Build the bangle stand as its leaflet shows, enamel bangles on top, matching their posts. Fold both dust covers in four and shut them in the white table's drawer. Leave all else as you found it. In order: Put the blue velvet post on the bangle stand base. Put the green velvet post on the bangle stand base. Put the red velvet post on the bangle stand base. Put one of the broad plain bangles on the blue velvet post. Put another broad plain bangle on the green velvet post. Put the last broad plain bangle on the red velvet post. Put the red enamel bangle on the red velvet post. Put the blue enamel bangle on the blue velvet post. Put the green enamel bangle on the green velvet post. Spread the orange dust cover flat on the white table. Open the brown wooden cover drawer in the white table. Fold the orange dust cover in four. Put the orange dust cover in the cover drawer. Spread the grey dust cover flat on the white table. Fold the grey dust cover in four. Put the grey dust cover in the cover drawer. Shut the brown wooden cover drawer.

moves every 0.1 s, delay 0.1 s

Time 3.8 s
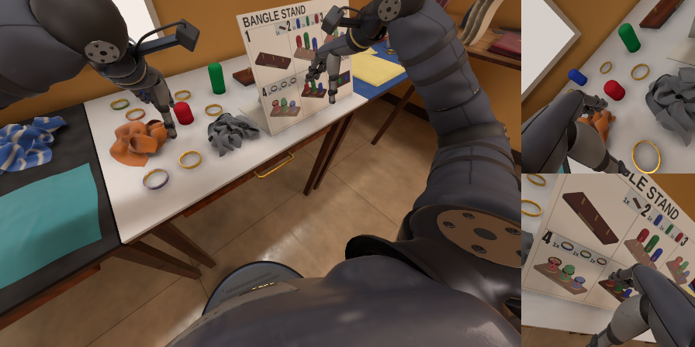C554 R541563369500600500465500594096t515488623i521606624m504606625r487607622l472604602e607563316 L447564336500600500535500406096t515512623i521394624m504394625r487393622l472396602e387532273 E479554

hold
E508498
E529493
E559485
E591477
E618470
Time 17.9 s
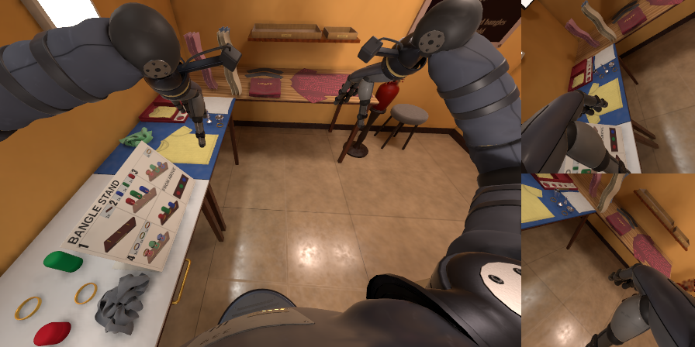C550 R560565360500600500479500598096t515488623i521606624m504606625r487607622l472604602e617565302 L463565342500600500521500402096t515512623i521394624m504394625r487393622l472396602e394534292 E488550

B560500499
B555500499
B547500500
B538500500
R501498495 B528500500
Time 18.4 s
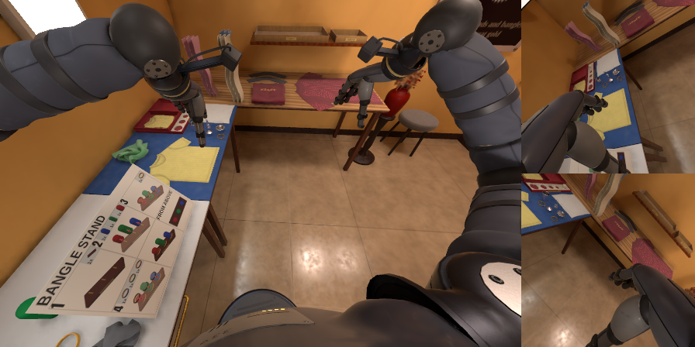C550 R561565360500600500479500598096t515488623i521606624m504606625r487607622l472604602e618564299 L463565342500600499521499402096t515512623i521394624m504394625r487393622l472396602e394534289 E488550

B516500500
B506500502
B504500510
B507500523
R497500501 B513500537
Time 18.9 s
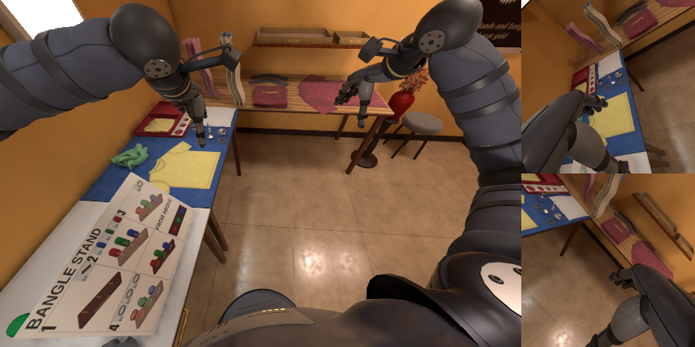C550 R561565360500600500479500598096t515488623i521606624m504606625r487607622l472604602e616565301 L463565342500600500521500402096t515512623i521394624m504394625r487393622l472396602e393534289 E488550

L496502504 B518501549
L495503504 B521501559
R497500502 B523501566
B525502570
B526502572
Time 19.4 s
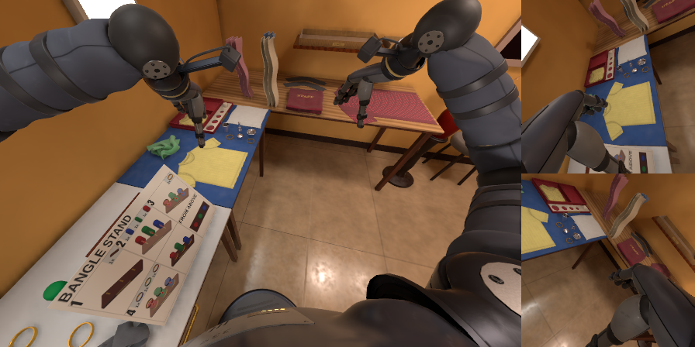C550 R560565360500600500479500598096t515488623i521606624m504606625r487607622l472604602e615564303 L463565342500600500521499402096t515512623i521394624m504394625r487393622l472396602e392534286 E488550

R499500500 L499499499 B526502570
B524502567
B522501561
B519501551
B516501542
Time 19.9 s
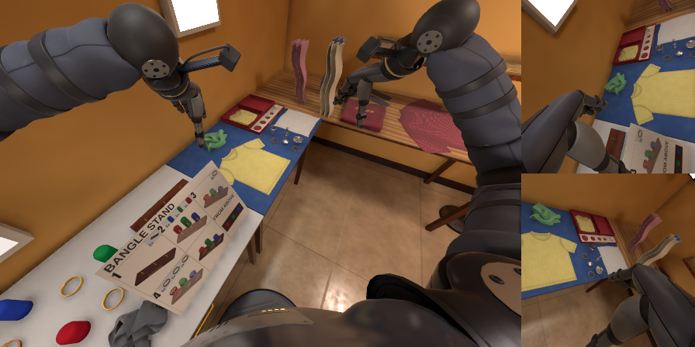C550 R560565360500600500479500598096t515488623i521606624m504606625r487607622l472604602e616565301 L463565342500600499521499402096t515512623i521394624m504394625r487393622l472396602e393534286 E488550

R502498497 L502499498 B511501531
R502499498 B506500517
R503500498 L503499499
hold
hold
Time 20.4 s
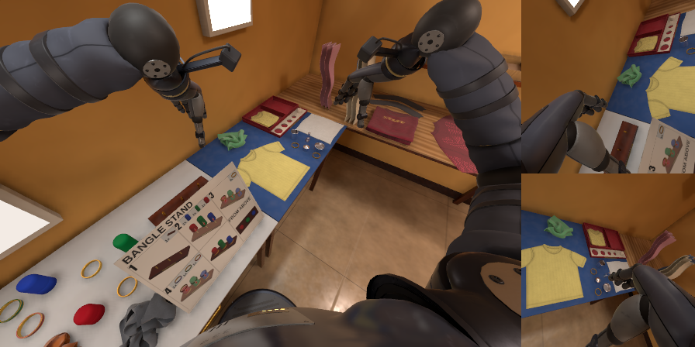C550 R561565360500600500479500598096t515488623i521606624m504606625r487607622l472604602e618564298 L463565342500600500521499402096t515512623i521394624m504394625r487393622l472396602e395534288 E488550

hold
L498501501
hold
hold
hold
